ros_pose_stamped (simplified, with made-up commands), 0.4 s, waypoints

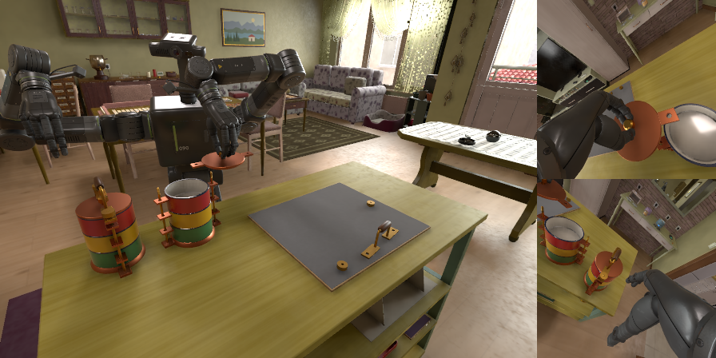R 369 -355 275, 0 0 -100, 97 25 0, 96, tips 15 -12 123, 24 105 124, 6 106 125, -10 40 66, -22 39 60. L 472 49 247, 0 0 -100, -89 -46 0, 13, tips 15 -33 124, 23 -61 125, 6 -61 124, -10 -42 56, -22 -41 51. Base. Camera 1186 -70 508, -85 30 -43, 33 94 1
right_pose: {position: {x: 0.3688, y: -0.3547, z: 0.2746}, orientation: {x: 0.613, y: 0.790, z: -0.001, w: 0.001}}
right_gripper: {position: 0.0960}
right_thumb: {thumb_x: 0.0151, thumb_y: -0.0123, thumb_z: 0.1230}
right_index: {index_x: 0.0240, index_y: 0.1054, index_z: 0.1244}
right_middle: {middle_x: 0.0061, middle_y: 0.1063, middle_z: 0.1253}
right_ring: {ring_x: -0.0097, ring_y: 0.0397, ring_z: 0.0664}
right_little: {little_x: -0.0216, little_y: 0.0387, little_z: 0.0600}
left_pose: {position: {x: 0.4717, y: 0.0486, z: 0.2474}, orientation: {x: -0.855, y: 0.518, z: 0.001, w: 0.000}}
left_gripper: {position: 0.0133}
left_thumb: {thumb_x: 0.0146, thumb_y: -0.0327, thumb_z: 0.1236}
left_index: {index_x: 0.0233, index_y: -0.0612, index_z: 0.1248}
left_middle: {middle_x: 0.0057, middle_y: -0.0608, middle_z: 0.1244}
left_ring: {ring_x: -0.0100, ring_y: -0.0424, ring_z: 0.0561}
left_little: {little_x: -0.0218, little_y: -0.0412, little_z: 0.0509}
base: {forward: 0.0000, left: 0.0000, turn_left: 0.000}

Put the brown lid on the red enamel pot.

right_pose: {position: {x: 0.3686, y: -0.3548, z: 0.2747}, orientation: {x: 0.613, y: 0.790, z: -0.001, w: 0.001}}
right_thumb: {thumb_x: 0.0149, thumb_y: -0.0120, thumb_z: 0.1231}
right_index: {index_x: 0.0241, index_y: 0.1054, index_z: 0.1243}
right_middle: {middle_x: 0.0060, middle_y: 0.1063, middle_z: 0.1253}
right_ring: {ring_x: -0.0097, ring_y: 0.0397, ring_z: 0.0669}
right_little: {little_x: -0.0213, little_y: 0.0389, little_z: 0.0603}
left_pose: {position: {x: 0.4779, y: -0.0392, z: 0.2616}, orientation: {x: -0.882, y: 0.470, z: -0.001, w: 0.000}}
left_gripper: {position: 0.0000}
left_thumb: {thumb_x: 0.0173, thumb_y: -0.0567, thumb_z: 0.1144}
left_index: {index_x: 0.0214, index_y: -0.0488, index_z: 0.1206}
left_middle: {middle_x: 0.0054, middle_y: -0.0494, middle_z: 0.1193}
left_ring: {ring_x: -0.0101, ring_y: -0.0426, ring_z: 0.0560}
left_little: {little_x: -0.0210, little_y: -0.0404, little_z: 0.0514}
